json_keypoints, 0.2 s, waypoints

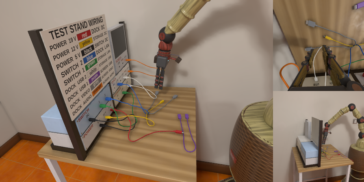R 518 -316 95, 17 -4 -99, 27 96 0, 28. Base. Camera 515 573 549, 14 -87 -48, -99 -10 -10
{"arm": {"points": [497.8, -310.4, 213.2, 511.4, -338.8, 95.0, 524.1, -292.4, 95.1]}, "base": [0.0, 0.0, 0.000]}

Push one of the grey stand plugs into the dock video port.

{"arm": {"points": [502.0, -312.7, 208.8, 507.6, -345.5, 91.0, 535.7, -306.5, 91.3]}}
